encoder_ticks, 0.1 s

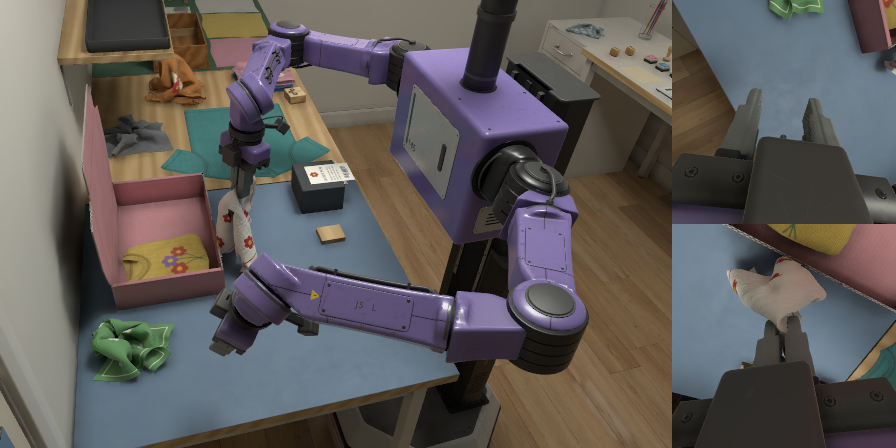R joints 89 42 96 110 -59 -112 71, 481 -115 182, 12 1 -99, 56 -83 6, 8. L joints 98 64 81 96 -51 -73 15, 572 254 186, 24 -43 -87, -58 -79 23, 42. Torso joints 727. Base. Camera 631 825 896, -28 -71 -64, -95 31 7
3057,2520,3137,3302,1376,773,2851,8,3167,2777,2964,3143,1472,1212,2219,42,727,0,0,2048

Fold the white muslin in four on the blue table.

3050,2546,3163,3275,1365,757,2707,5,3171,2776,2967,3142,1477,1205,2223,42,723,0,0,2048
